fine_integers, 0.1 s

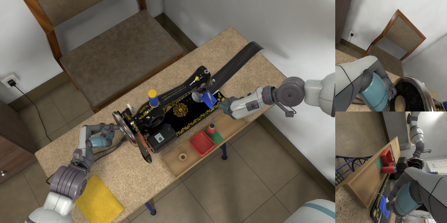R 589 -366 829, 70 1 -71, 2 100 3, 0, tips 21 46 153, 25 70 155, 9 55 92. L 734 29 885, -2 -93 -38, -95 -10 30, 0, tips 30 -54 100, 28 -48 148, 8 -54 93. Base. Camera 324 61 1800, 35 -21 -91, -59 -81 -3
58944,-36640,82938,366,23610,223,0,2147,4600,15300,2458,6980,15542,865,5455,9249,73353,2949,88482,16500,-12082,7840,0,2958,-5410,9993,2815,-4753,14779,819,-5438,9314,0,0,0

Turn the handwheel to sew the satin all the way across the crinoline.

58894,-36735,82950,374,23601,244,31,2139,4593,15299,2456,6988,15544,862,5456,9260,69577,2219,85840,16549,-12106,7876,0,2965,-5463,9944,2672,-5174,15020,810,-5435,9288,1,6,2
